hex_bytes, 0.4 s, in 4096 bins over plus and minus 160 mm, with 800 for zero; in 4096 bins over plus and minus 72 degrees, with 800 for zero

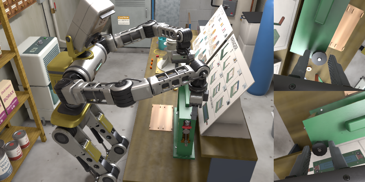R 214 692 830, 0 100 1, 23 -1 97, 38. L 207 694 1155, 0 100 0, -100 0 -2, 38. Base. Camera 949, -2 57 82, 100 3 0

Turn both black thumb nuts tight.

7FF7FF7FB8067FA284A808047FD7F880180B283A71800800800
